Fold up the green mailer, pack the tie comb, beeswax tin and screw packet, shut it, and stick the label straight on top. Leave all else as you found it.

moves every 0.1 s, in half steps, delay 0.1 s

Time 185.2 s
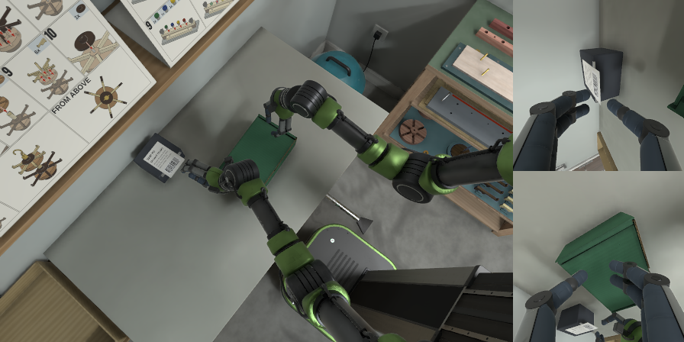C573 R514757368479596484551497414030t500476646i512523647m488523647e604714310 L446765331413539531529591469024t500521645i512480646m488480646e532709245

L495504497507482497500
L500500496
hold
hold
hold
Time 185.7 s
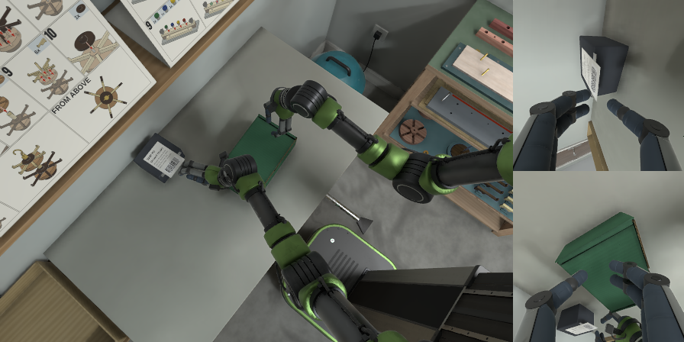C573 R514757368479596484551497414030t500476646i512523647m488523647e604714310 L445767331411539522534591477024t500521645i512480646m488480646e530706249

L485508509504502505500t500497500i500504500m500503500
L472516518509500513500t500498500i500502500m500501500
L463516524510500514500t500498500i500503500m500502500
L462512526509500513500t500498500m500502500
L463506524t500494498i500505499m500505499
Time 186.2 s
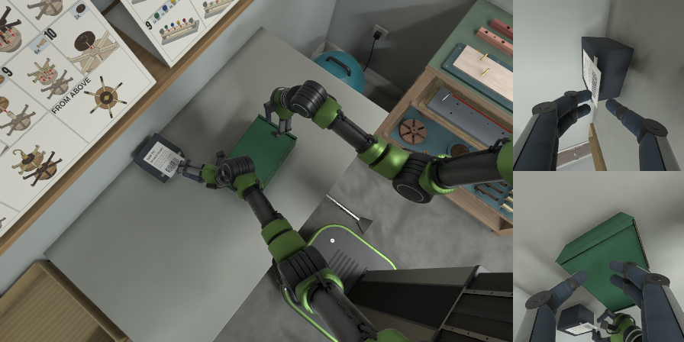C573 R514757368479596484551497414030t500476646i512523647m488523647e604714310 L441769334409533524529594480019t500519645i512483646m488482646e528704252

L467504522506502506500t500499500i500501500m500501500
L477502514
hold
L494498501
hold
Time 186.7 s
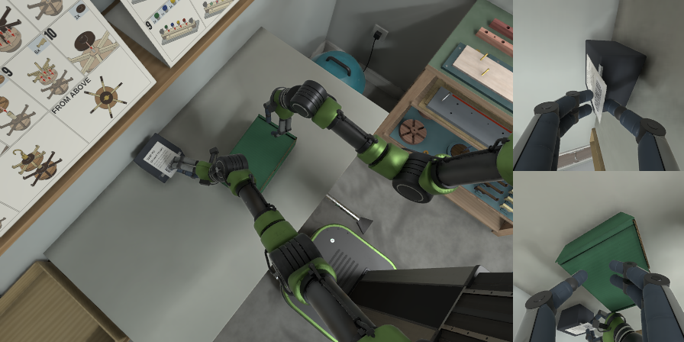C573 R514757368479596484551497414030t500476646i512523647m488523647e604714310 L436769337408530525526595483016t500517645i512484646m488484646e523700259

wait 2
Lt500497500i500504500m500503500
Lt500496500m500504500
Li500505500
Lt500496500i500505500m500504500
Lt500496500i500505500m500504500
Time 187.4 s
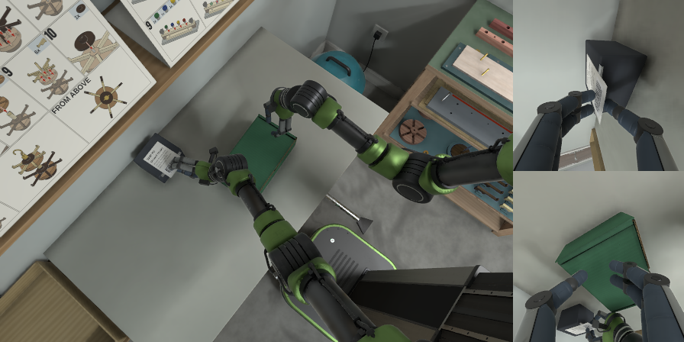C573 R514757368479596484551497414030t500476646i512523647m488523647e604714310 L436770337408530525526595483009t500514645i512488646m488487646e523699259

Lt500496500i500505500m500504500
Lt500496500i500505500m500504500
Lt500496500i500502500m500504500
Lt500496500i500500499m500504500
Lt500499499i500503499m500501500
